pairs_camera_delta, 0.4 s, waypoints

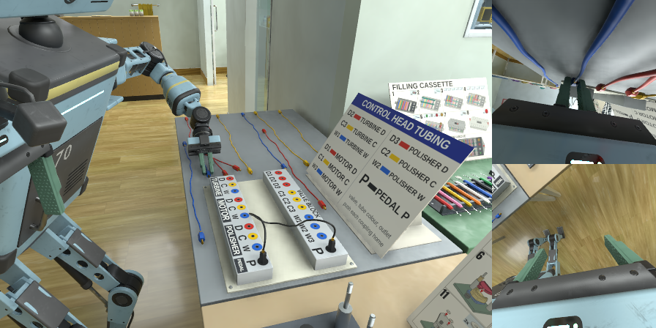R -229 75 312, -1 88 47, -8 47 -88, 110. L -127 22 1046, 18 88 -43, 97 -10 21, 14. Base. Camera 525, 1 -88 -47

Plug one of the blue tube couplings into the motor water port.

R: position x=+0 y=+0 z=+0 | L: position x=+22 y=-51 z=-73 rotation rx=+17.3 ry=+17.9 rz=+10.7 grip=-14 | base forward=+0 left=+0 turn_left=+0.0
